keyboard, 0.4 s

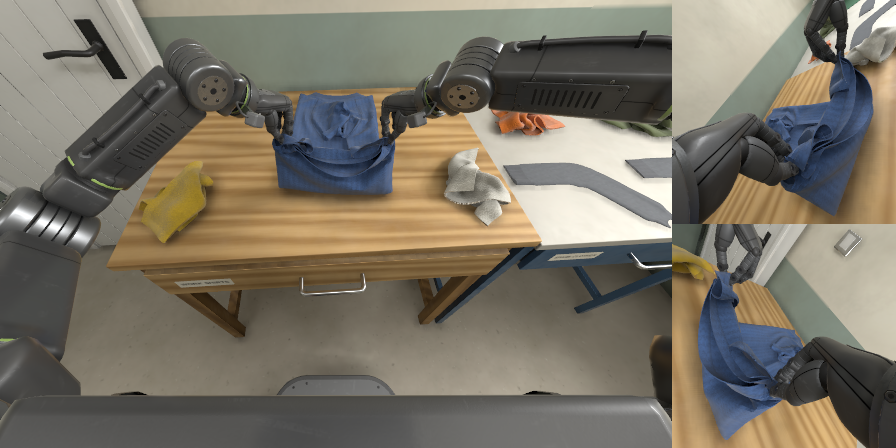R 109 332 461, -7 99 12, -56 -14 82, 0, tips 13 30 105, 18 42 105, 7 43 106, -11 39 103, -23 40 92. L -105 331 461, 8 99 12, -58 15 -80, 1, tips 13 -28 105, 19 -42 105, 4 -42 105, -11 -38 102, -23 -40 92. Base. Head 0 54. Camera 639, 0 81 58, 100 0 0

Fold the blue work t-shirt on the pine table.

R> f1 w1 L> f1 w1 x1 B 54 -1 0.0
